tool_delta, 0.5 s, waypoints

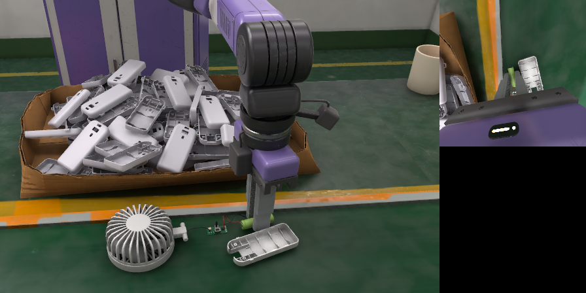R 65 454 466, 0 100 0, 33 0 -94, 14. Camera 471, 1 57 82, 100 -2 0

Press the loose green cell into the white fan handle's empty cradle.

R500499506500500500498
